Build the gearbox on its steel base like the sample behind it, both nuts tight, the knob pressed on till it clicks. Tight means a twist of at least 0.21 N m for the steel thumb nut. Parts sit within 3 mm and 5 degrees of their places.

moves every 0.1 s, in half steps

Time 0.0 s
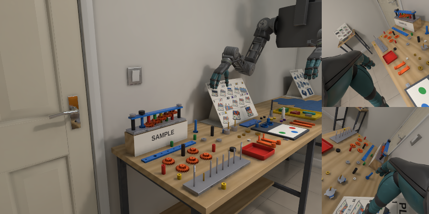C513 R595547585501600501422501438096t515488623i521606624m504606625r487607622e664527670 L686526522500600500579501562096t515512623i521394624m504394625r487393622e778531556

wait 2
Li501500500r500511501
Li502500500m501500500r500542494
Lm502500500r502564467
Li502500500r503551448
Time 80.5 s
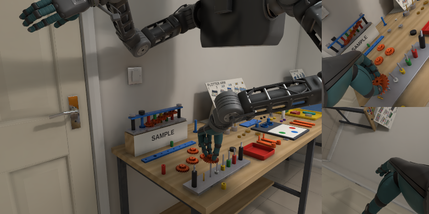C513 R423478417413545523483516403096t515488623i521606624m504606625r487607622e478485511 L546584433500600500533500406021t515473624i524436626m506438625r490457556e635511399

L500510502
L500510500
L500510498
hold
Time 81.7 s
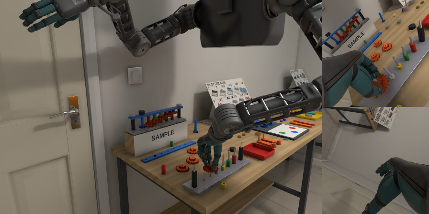C513 R423478417413545523483516403096t515488623i521606624m504606625r487607622e478485511 L546594433500600500533500406021t515473624i524436626m506438625r490457556e633514402

L502538500
L500528500
L500518500
hold
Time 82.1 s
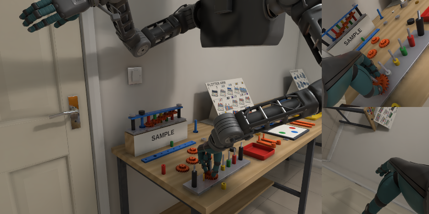C513 R423478417413545523483516403096t515488623i521606624m504606625r487607622e478485511 L546601433500600500533500406021t515473624i524436626m506438625r490457556e632516404

hold
hold
Lt500495499i500504499m500501500
Lt501500500i500501500m500501500
Lt500502500i500498500m500498500
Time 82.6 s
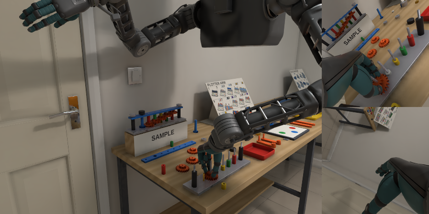C513 R423478417413545523483516403096t515488623i521606624m504606625r487607622e478485511 L546601433500600500533500406022t515473624i524436626m506437625r490457556e632516404

Lt500504500i499496500m500496500
Lt500504500i499496500m500495500
Lt500503500i500497500
Lt500499500i500496500m500496500r500501501
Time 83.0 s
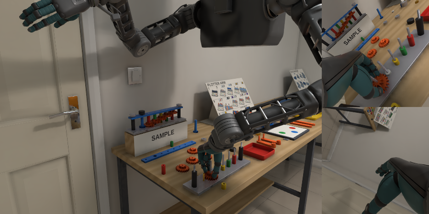C513 R423478417413545523483516403096t515488623i521606624m504606625r487607622e478485511 L546601433500600500533500406030t515477624i523432626m506433625r490457556e632516404

Lt500499500
L500498500r500500501
hold
L500490500r500501503
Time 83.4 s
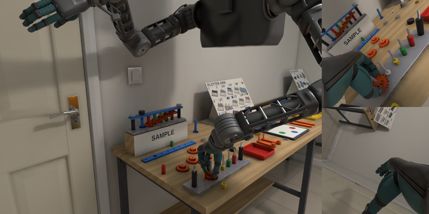C513 R423478417413545523483516403096t515488623i521606624m504606625r487607622e478485511 L546600433500600500533500406032t515476624i523429626m506430625r490457557e632516404

L500476500i500501499r500501505
L500458498r500501505
L500442498r500501505
L500428508t500498500i500501500m500501500r500501505
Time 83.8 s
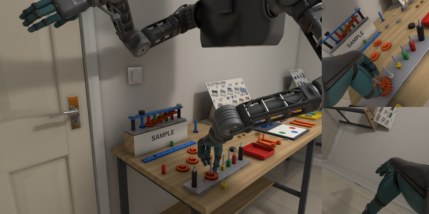C513 R423478417413545523483516403096t515488623i521606624m504606625r487607622e478485511 L546592433500600500533500406032t515476624i523430625m506430625r490459563e634513402

L499416525t501494499i500503500m500503499r500501502
L501426551t500496500i500504500m500504500r500500502
L503454579t500499500i500501500m500501500
L507484603t500495499i500502499m500503499r500500499
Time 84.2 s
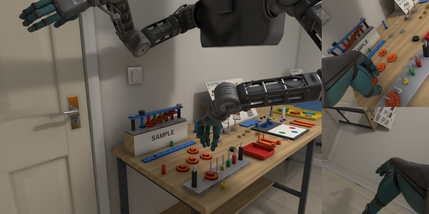C513 R423478417413545523483516403096t515488623i521606624m504606625r487607622e478485511 L547578442500600500533500406024t515472624i523433625m506433625r490459566e636511400

L506498611t500500501i500501500m500501500r500501500
L506502611t500496500i500503500m500503500r500500499
L506504611t500502501i500501501m500500501r500500501
L506506611
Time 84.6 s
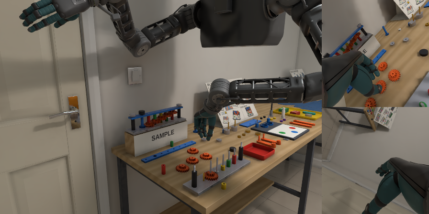C513 R423478417413545523483516403096t515488623i521606624m504606625r487607622e478485511 L548579465500600499534499406020t515470624i523435625m506435625r490460565e634518407

L506504611
L508504609m500499500
L508504609
L508506609
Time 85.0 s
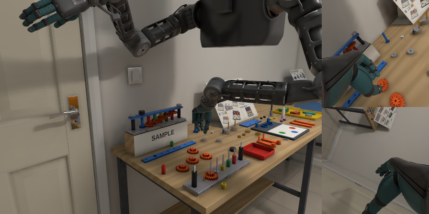C513 R423478417413545523483516403096t515488623i521606624m504606625r487607622e478485511 L549580488500600500534500406023t515472624i523435626m506434625r490460566e630525418

L506504609
L506504611
L506504611
L508504609
